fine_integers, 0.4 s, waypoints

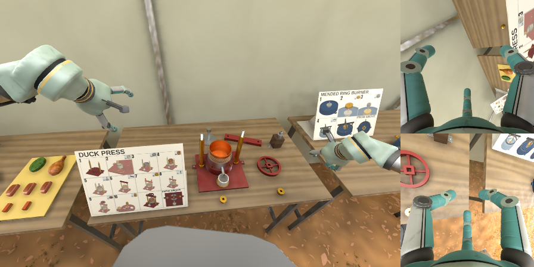R 573 -481 200, 52 -23 -82, -25 -96 11, 49, tips 0 -33 146, 28 16 146, -28 16 147. L 508 341 443, 65 18 -74, -71 -22 -67, 130, tips 0 74 147, 63 -36 147, -63 -36 147. Base. Head 6 44. Camera 106 7 738, 72 7 -69, 10 -100 0
57254,-48055,20014,28208,-3089,8471,4911,0,-3259,14648,2846,1642,14648,-2790,1614,14654,50769,34105,44325,-20031,14970,-5902,13005,0,7357,14700,6303,-3599,14696,-6323,-3632,14697,0,0,0,987,7643

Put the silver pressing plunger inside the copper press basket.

57327,-48032,19984,28202,-3081,8474,4951,0,-3345,14703,2835,1683,14685,-2815,1640,14663,50823,34151,44287,-20041,14964,-5893,13075,0,7424,14706,6331,-3625,14687,-6349,-3658,14689,1292,-5683,2597,976,7644
